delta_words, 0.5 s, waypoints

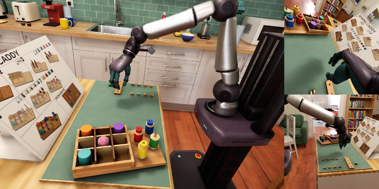R -62 369 674, 0 100 0, -67 0 -74, 28, tips 15 25 124, 24 69 125, 7 69 125, -10 40 66, -22 40 59. Base. Camera 1310, 5 52 85, 100 -10 0

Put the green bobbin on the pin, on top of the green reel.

R left 69 down 39 away 132 tipaway 0 open 1t500499500i500500500m500500500r500500500l500500500 B500500500
